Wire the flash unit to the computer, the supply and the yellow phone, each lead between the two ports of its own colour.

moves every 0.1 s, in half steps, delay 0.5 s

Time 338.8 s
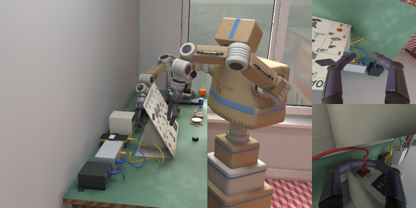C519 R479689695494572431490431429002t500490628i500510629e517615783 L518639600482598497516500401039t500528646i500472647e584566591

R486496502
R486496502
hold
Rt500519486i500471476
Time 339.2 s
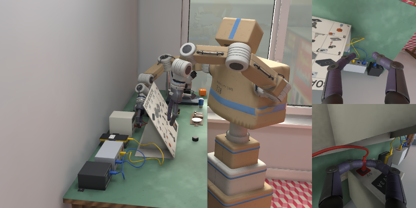C519 R477689695494572431490431429002t500490628i500510629e517615782 L518639600482598497516500401039t500528646i500472647e584566591

hold
hold
R488496503
R495494502
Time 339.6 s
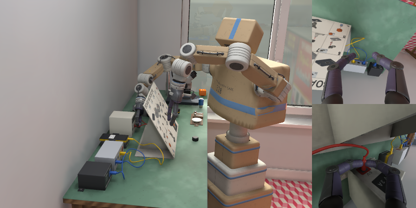C519 R477689695494572431490431428002t500490628i500510629e516615782 L518639600482598497516500401039t500528646i500472647e584566591

R498494501
R500496500
R501496502
hold
R503496501
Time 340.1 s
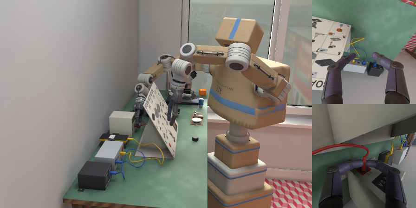C519 R477689695494572431490431428002t500491628i500510629e516615782 L518639600483598497516500401039t500528646i500472647e584567591

hold
R504496500
hold
R506496499
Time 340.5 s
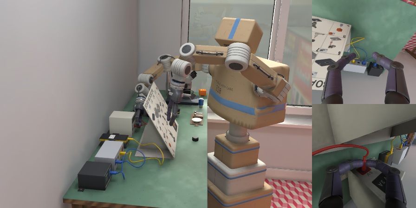C519 R477689695493572431490431429002t500491629i500510630e517615782 L518639600483598497516500401039t500528646i500472647e584566591

hold
R504496498500500500500
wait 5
Rt500515489i500475481
Rt500506496i500489494
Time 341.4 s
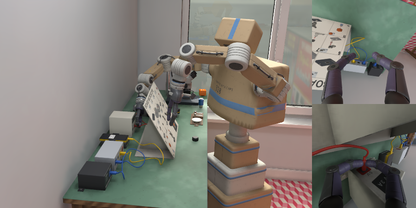C519 R477689695493572431490431429002t500491629i500510630e517615783 L518639600483598497516500401039t500528646i500472647e584566591

Rt500499500i500500501
Rt500497500i500502500
Rt500496500i500504500
Rt500492500i500508499
Rt500491501i500509500
Rt500495501i500506500
Ri500502501
Rt500501500
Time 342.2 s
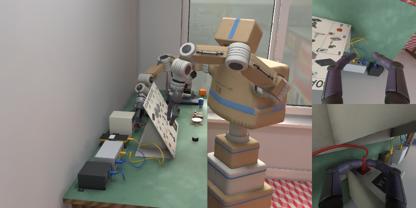C519 R477689695493572431490431429006t500488629i500511631e517615783 L518639600483598497516500401039t500528646i500472647e584566591

hold
R503494503i500499500
R504490505
R504486509
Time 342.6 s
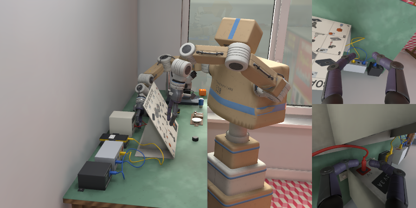C519 R477689695493572431490431429023t500480630i500519630e517615783 L518639600483598497516500401039t500528646i500472647e584566591

R506480515
R508474523502500499500
R509466531504500500500
R509460540506500499500
R509456546506500499500
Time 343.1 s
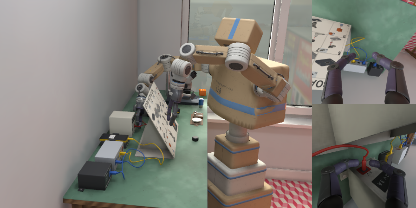C519 R477688696493572431490431429021t500481630i500519631e517615783 L518639600483598497516500401039t500528646i500472647e584566591

R507458547508500499500
R507460545508500499500
R505466537508500499500
R504472529506500499500
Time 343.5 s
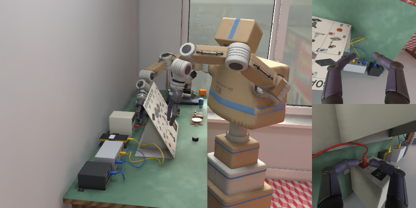C519 R478685700493573432490431428021t500481630i500519631e520612788 L518639600483598497516500401039t500528646i500472647e584566591

R504478520506500499500
R504484514
hold
hold
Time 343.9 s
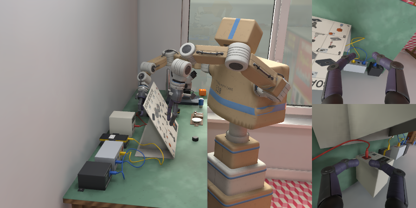C519 R480675711493576436489435424021t500481630i500519631e524607794 L518639600483598497516500401039t500528646i500472647e584566591

hold
R500496504503496501500
R496496511506494499500
R492500521511488500500
